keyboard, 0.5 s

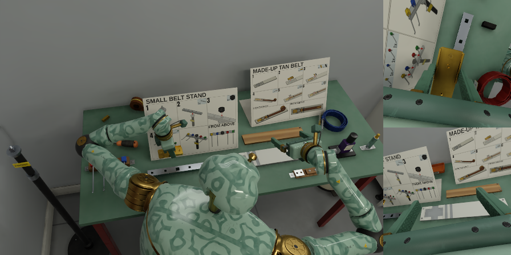R 388 893 662, -26 50 83, 96 2 29, 110. L -56 1056 706, 20 98 4, 22 0 -98, 46. Base. Camera 1188, 2 79 62, 100 -3 0

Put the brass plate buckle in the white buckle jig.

L> d133 f41 w4 e1 x10
